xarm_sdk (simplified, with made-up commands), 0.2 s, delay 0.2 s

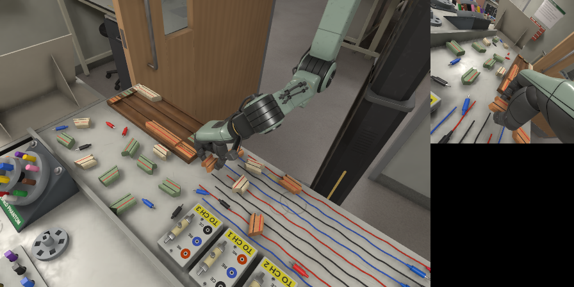R 259 422 58, 0 0 -100, 99 -13 0, 15, tips 19 32 148, 20 81 149, 8 52 77, -13 50 69. Base. Camera 26 851 637, 32 -62 -72, -87 -49 3
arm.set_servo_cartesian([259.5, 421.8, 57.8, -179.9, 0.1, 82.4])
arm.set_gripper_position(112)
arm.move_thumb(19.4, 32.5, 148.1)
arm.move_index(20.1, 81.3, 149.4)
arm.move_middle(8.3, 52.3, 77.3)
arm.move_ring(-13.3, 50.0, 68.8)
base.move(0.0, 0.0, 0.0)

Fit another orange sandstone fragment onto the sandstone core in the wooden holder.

arm.set_servo_cartesian([322.7, 407.3, 72.4, -180.2, 0.0, 99.7])
arm.set_gripper_position(8)
arm.move_thumb(20.7, 48.2, 144.2)
arm.move_index(22.1, 66.6, 145.5)
arm.move_middle(8.3, 53.8, 76.2)
arm.move_ring(-13.3, 51.4, 67.9)
base.move(-0.1, 0.0, 0.0)
